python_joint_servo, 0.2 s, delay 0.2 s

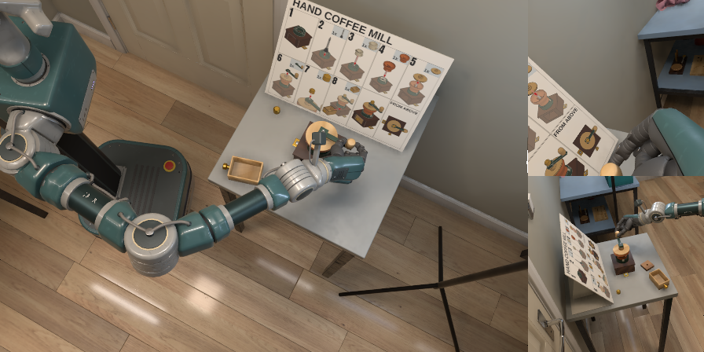R joints 98 29 -111 72 -81 19 -108, 740 15 169, 8 78 -62, 98 -16 -7, 8, tips 16 31 125, 15 65 125, 7 45 63, -10 43 56, -22 42 51. Torso joints 627. Base. Camera 612 -424 1283, -6 28 -96, 99 15 -2
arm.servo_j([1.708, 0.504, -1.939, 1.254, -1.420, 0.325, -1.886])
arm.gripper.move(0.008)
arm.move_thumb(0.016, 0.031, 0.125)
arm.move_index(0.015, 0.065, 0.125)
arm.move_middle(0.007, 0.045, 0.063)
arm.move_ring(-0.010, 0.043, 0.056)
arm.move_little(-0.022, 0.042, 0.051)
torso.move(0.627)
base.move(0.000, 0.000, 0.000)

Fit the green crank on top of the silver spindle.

arm.servo_j([1.711, 0.507, -1.939, 1.257, -1.421, 0.326, -1.885])
arm.gripper.move(0.012)
arm.move_thumb(0.016, 0.029, 0.125)
arm.move_index(0.016, 0.068, 0.125)
arm.move_middle(0.007, 0.044, 0.063)
arm.move_ring(-0.010, 0.042, 0.056)
arm.move_little(-0.021, 0.041, 0.052)
